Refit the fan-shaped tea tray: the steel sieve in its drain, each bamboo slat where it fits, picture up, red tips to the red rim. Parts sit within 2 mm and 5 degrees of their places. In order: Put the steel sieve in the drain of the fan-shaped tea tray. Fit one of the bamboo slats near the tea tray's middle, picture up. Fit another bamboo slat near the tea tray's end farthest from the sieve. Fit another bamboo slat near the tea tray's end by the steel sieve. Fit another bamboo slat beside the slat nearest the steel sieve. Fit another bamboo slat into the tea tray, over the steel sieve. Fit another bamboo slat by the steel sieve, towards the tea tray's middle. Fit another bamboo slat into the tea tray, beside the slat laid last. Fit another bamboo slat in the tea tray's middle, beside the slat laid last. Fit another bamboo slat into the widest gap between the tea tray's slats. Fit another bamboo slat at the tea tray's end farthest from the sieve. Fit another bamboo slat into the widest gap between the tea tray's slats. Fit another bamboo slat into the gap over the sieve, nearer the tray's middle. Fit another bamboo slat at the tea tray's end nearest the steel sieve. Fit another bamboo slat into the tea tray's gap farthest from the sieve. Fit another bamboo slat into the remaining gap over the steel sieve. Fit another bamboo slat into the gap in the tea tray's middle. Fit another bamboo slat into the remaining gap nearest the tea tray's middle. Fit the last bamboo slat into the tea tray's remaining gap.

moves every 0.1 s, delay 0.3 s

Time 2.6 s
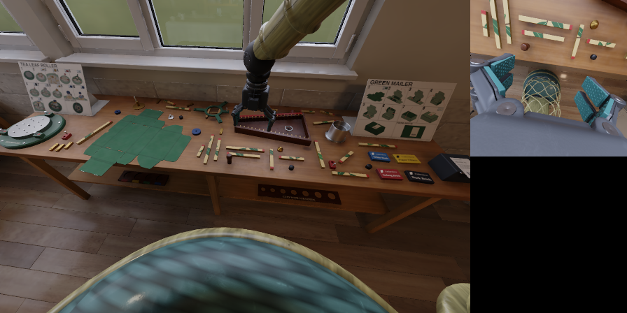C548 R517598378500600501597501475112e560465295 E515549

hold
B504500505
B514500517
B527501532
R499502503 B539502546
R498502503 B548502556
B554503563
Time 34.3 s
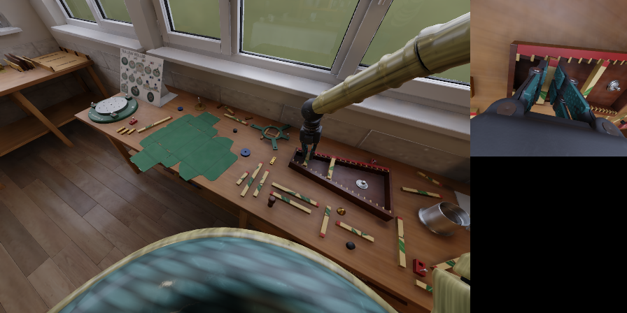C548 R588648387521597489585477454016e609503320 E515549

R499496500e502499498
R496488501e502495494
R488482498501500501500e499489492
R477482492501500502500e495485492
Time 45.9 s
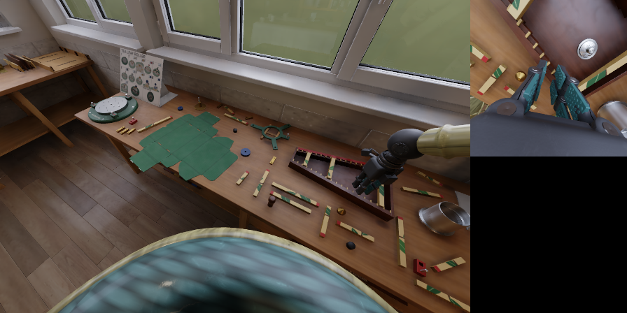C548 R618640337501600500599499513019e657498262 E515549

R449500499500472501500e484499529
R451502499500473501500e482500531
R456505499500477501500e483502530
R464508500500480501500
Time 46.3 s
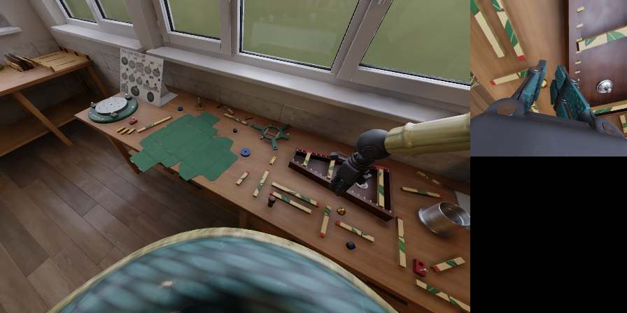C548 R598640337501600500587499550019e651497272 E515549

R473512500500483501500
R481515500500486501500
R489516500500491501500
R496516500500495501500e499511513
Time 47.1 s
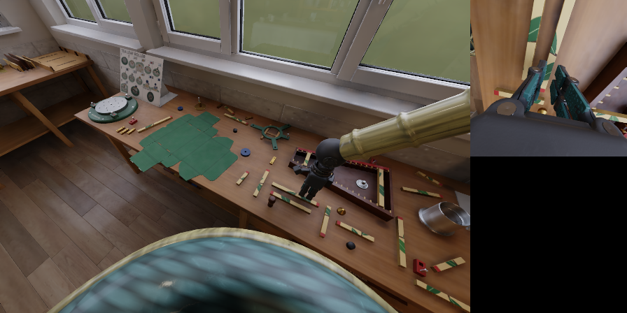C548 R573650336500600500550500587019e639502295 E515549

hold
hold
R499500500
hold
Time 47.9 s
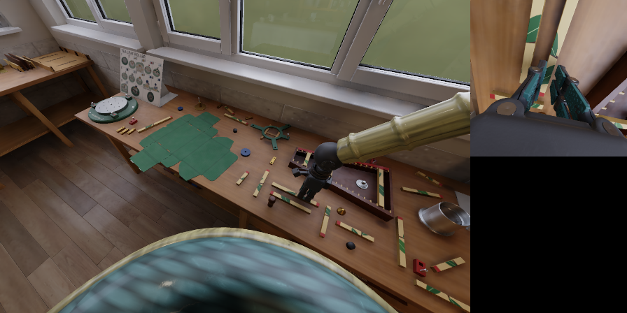C548 R573652336500600500550500587019e639502296 E515549

R498510501
R499508500
R500505500
R500503500
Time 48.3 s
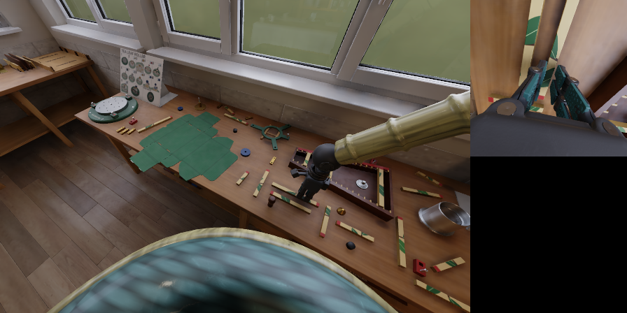C548 R572654336500600500550500586019e638503298 E515549

R499502500
R499501500500500500491
hold
hold
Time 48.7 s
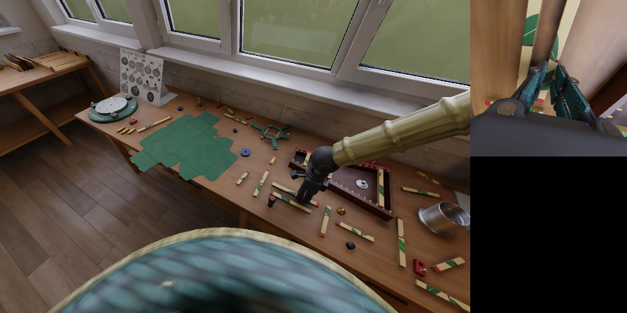C548 R572657336500600500550500586019e637505300 E515549

hold
R500498500500500500494
R500491500
R501482500e505491486
R505473502500498500500e511488476
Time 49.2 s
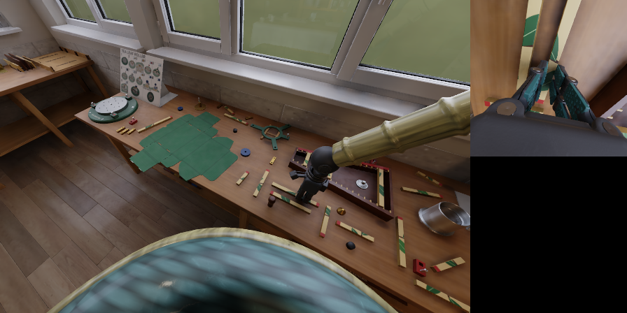C548 R572657336500600500550500586016e637505301 E515549

R513468503500496500500e517488467
R528470506500487500500e527496460
R541476510500476500500e535506456
R548486512499472500500e535515460
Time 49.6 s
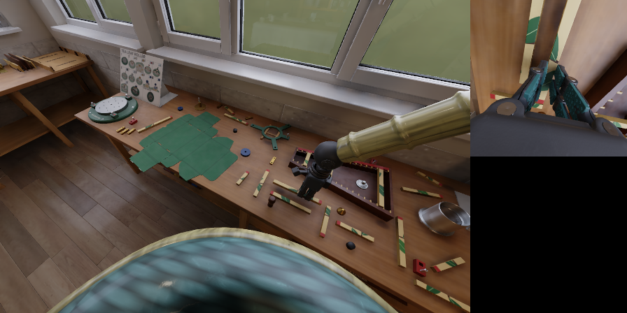C548 R573649337500600500549500587016e640501294 E515549

R550492512499471500500e532519465
R550497512500471500500e529520469
R550499513501471499500e525521472
R551500513501471499500e522522475
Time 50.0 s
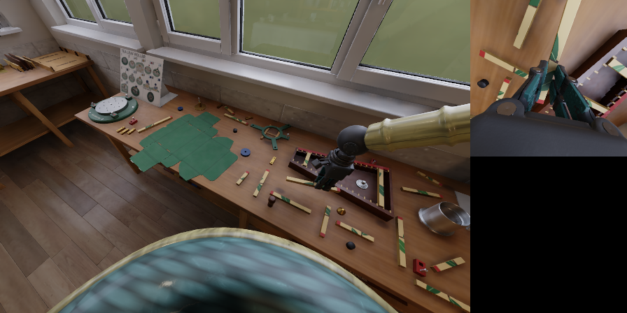C548 R592638341499600500515500599016e657506272 E515549

R552500513500471499500e520521477
R552501513500471500500e517521480
R551501513500472500500e515520482
R550500512500472499500e513519485
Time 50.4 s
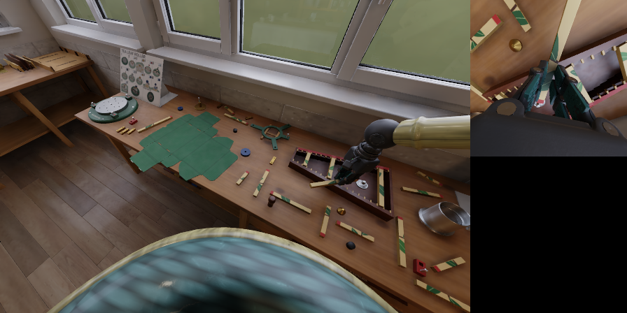C548 R615638347499600500471500596016e668516260 E515549

R548500512500473499500e511517487
R542501511501476499500
R535501509501480499500
R526502507500484499500
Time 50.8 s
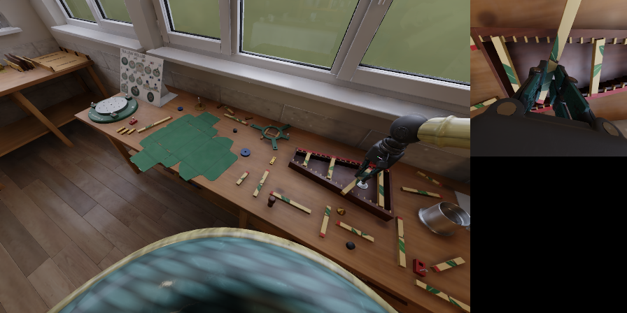C548 R637638353499600500434500575016e675525253 E515549

R519504505500488500500
R511506503500492500500
R505507502500496500500
R501507501500498499500
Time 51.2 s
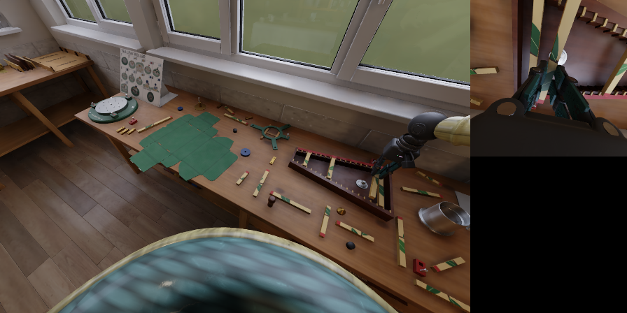C548 R651639356500600500417500555016e676528251 E515549

R499507500
R499505499
hold
hold
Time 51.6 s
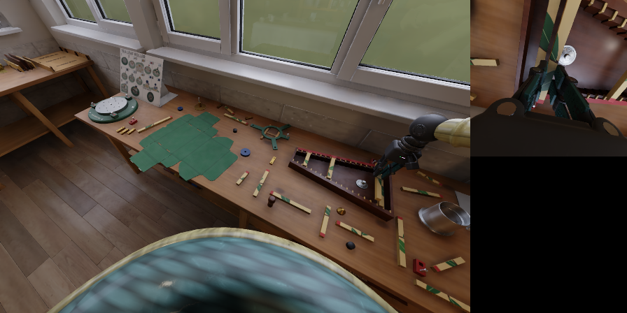C548 R654642357500600500412500548016e676530252 E515549

hold
hold
hold
hold
R499501500501500500500
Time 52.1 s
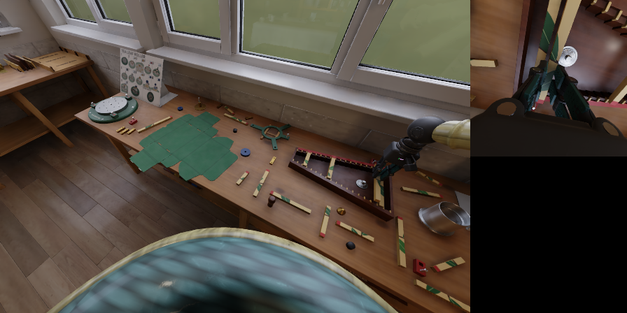C548 R654643357500600500412500548016e676530253 E515549

R498504499
R498505498
R499505499e502505500
R500504500
R500503500
hold
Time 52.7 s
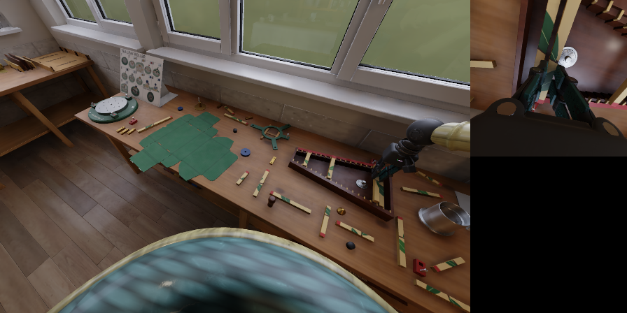C548 R654645356500600501412500548016e677531253 E515549

R499500500
hold
hold
R500500500500500500510
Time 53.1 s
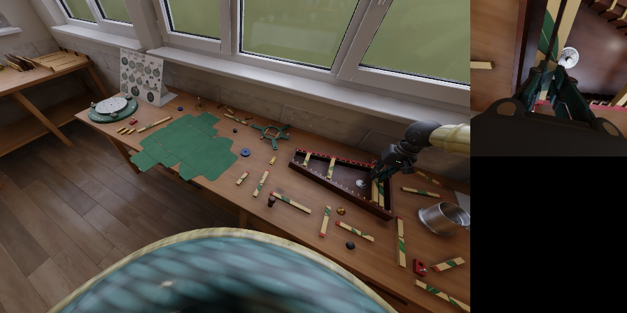C548 R654646357500600501412500548016e677532253 E515549

R500500500500500500503
R499496498
R499490495
R499487486
R499489474
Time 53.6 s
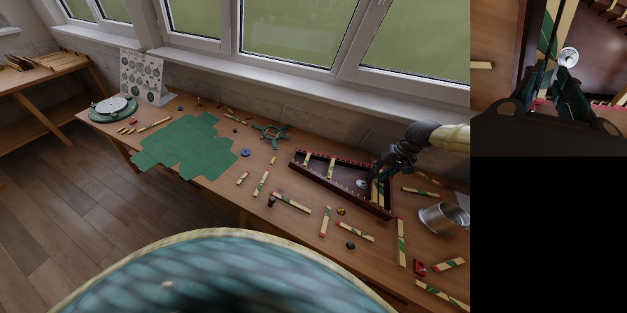C548 R654646356500600501412500548020e677532253 E515549

R499494462e510511457
R499498453e512521447
R499500451e511527444
R499499455e509532446
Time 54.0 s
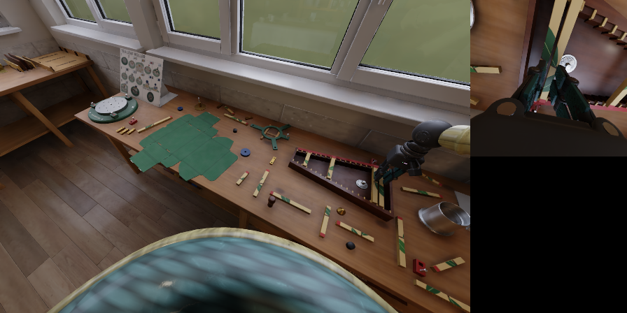C548 R654642350500600501412500548019e679531245 E515549

R499499460e507539450
R499500469e504538462
R499501478e502535473
R499500483e501540477
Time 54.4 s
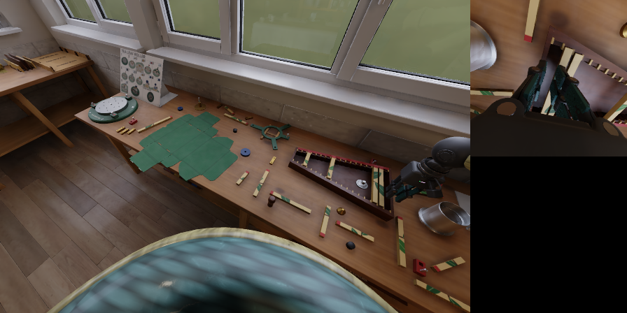C548 R654641330500600502412499548019e684543220 E515549

R499500483e500557476
R499500482499500500500e497566477
R499502480e492568478
R499505476e488559476
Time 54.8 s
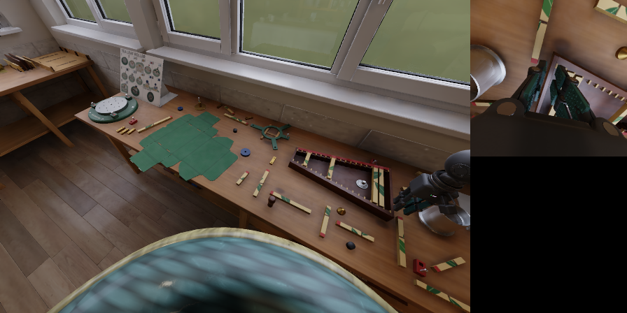C548 R654641319500600501412500548019e686562204 E515549

R499507474e487542474
R499509476e490520476
R500512482e493507483
R500514491e497499491
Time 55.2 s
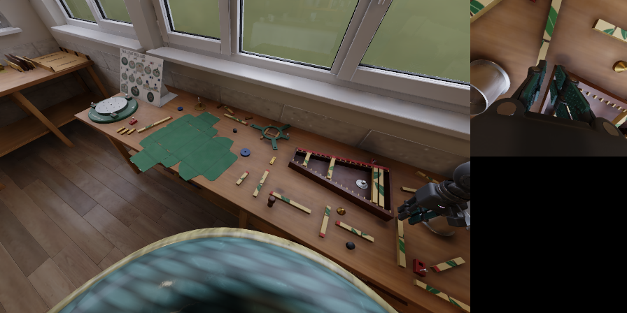C548 R653643310500600501413499548019e682593193 E515549

R500514497499500500500e500496497
R499512498
R499509499
hold
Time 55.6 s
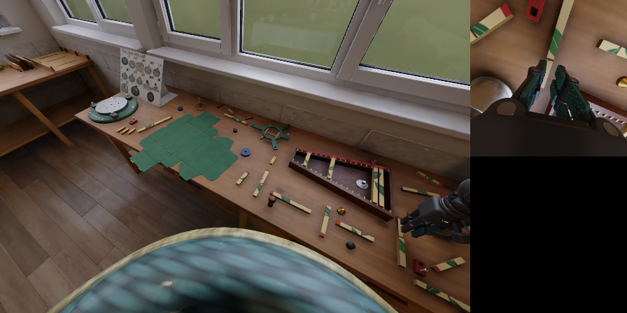C548 R654648302500600501413500548019e679599185 E515549

hold
hold
hold
hold
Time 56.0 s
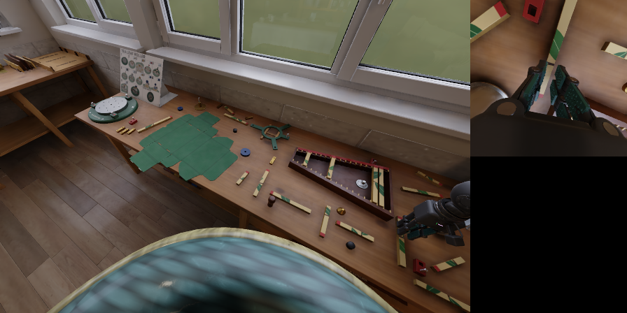C548 R654652302500600500413500548019e679598184 E515549

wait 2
R501504500500501500500
R501509499
R501510499
R500508500
R499505501
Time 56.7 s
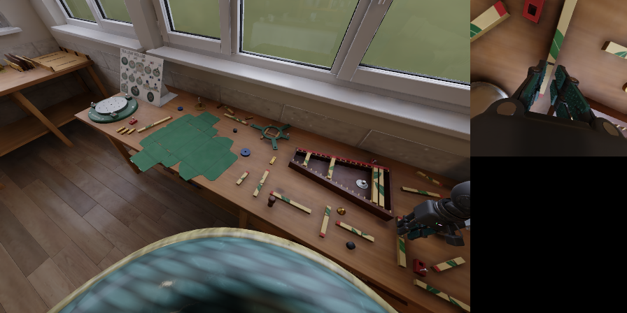C548 R654653302500600500413500549019e679598184 E515549

R499503500
hold
hold
R500500500500500500491
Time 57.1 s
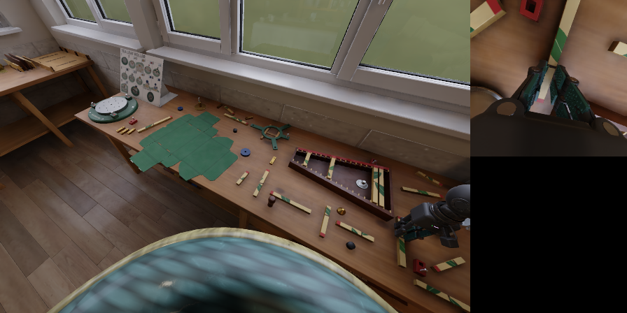C548 R654656302500600500413500549019e679598184 E515549

hold
hold
hold
R499498500
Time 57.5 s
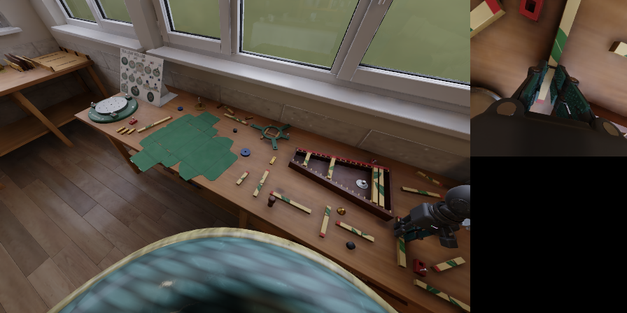C548 R654657302500600500413500549016e679598184 E515549

R499491500500500500494
R499482501
R498473507
R497469514
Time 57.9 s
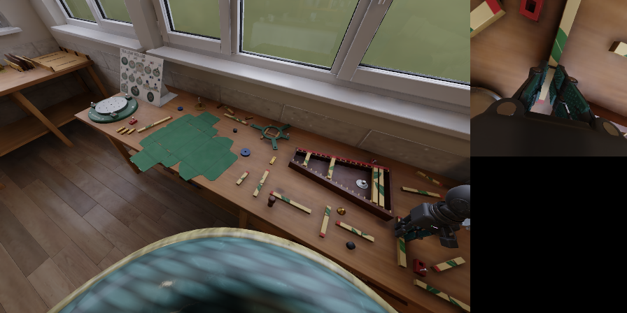C548 R654656302500600500413500549016e679598184 E515549

R496474522
R495481529
R495486532
R495491533
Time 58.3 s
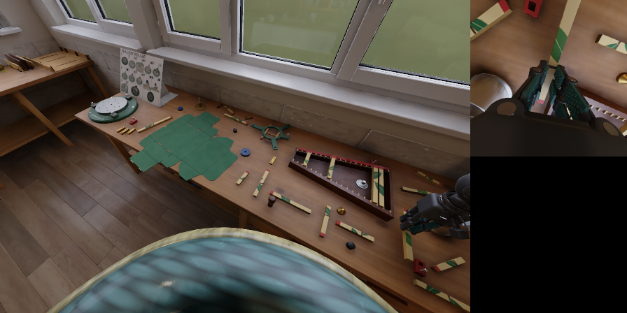C548 R653645306500600500413500549016e681593187 E515549

R494495533
R493496535
R493497540
R493499544
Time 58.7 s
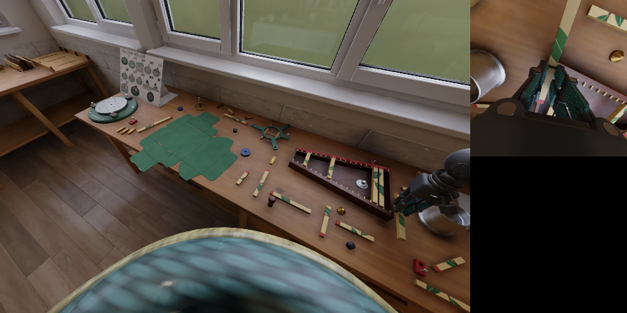C548 R651639322500600499413500549016e686561209 E515549

R492500548e491464557
R491500548501499500500e489473556
R492500543e489482548
R494500536e490488538
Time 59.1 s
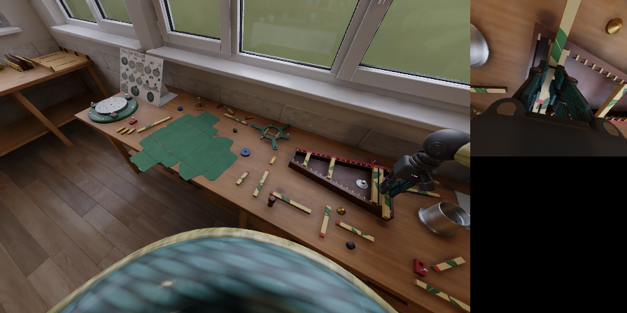C548 R647639341500600499413500549016e683541234 E515549

R495502527e492493529
R496503520e494497522
R498504512e497500512
R499504506
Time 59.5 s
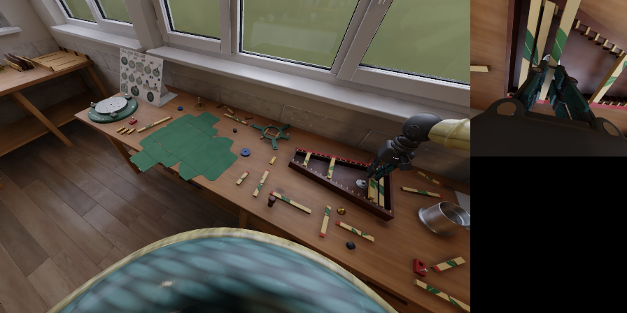C548 R644639356500600499412500548016e679535249 E515549

R500506501
R500507500
R500505500
R499502500
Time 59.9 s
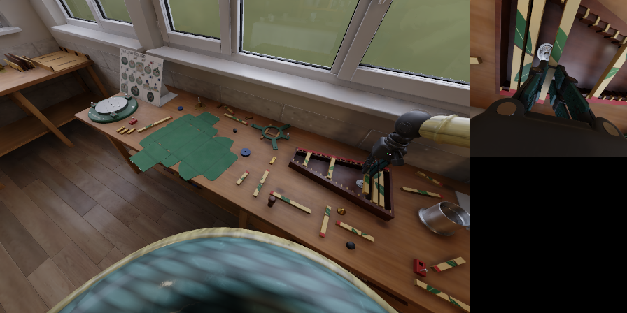C548 R643641360500600500412500548016e677534256 E515549

hold
hold
hold
hold
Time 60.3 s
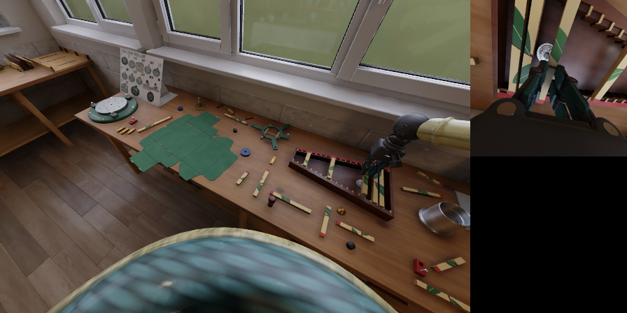C548 R643643360500600500412500548016e677535257 E515549

hold
R500502499
R500504499
R500505499
R499505500
R499504501
R500503501
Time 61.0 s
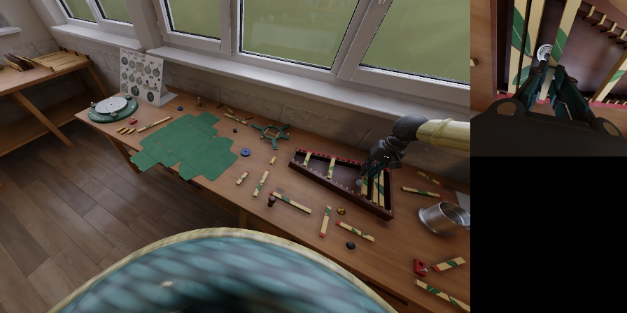C548 R644644360500600500412500548016e677535257 E515549

R500503500
R499503500
R499502500
hold
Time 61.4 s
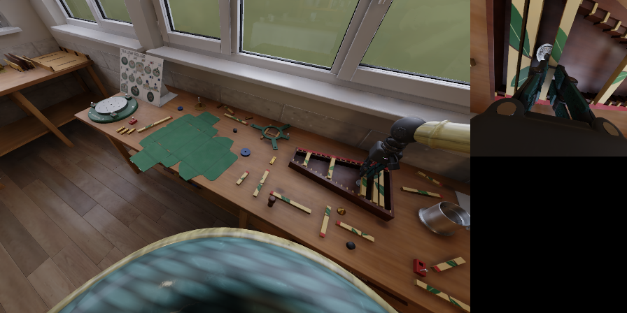C548 R644646360500600500412500548016e677536258 E515549

hold
R500499499500500499510
R500499500500500499503
R499498500
R499491500
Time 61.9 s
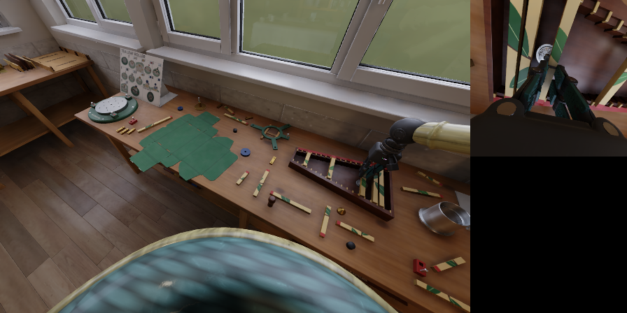C548 R644647360500600500412500548016e677536258 E515549

R497484499500502500500
R485483495500509500500e500495494
R471487489500517500500
R460493485500522500500
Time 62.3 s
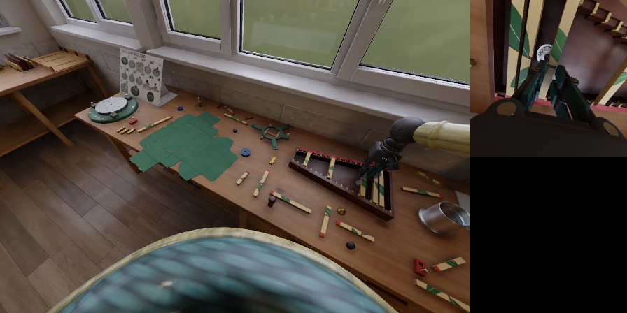C548 R644646360500600500412500548019e677535258 E515549

R454497483500524500500
R451500482499526500500e493488511
R451499483500526500500e492488513
R451500482500526500500e490486515
